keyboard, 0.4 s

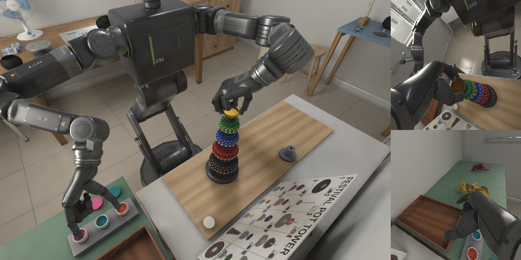R -244 518 185, 46 77 -44, -71 2 -71, 58, tips 15 -3 124, 15 97 125, 6 44 74, -10 41 66, -21 39 59. L 104 400 458, 0 100 0, 98 0 -22, 40, tips 17 -19 124, 24 -73 126, 7 -74 125, -10 -42 57, -22 -41 52. Base. Camera 1515, 0 73 68, 100 1 0

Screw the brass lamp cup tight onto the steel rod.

L> r1 e3 x15
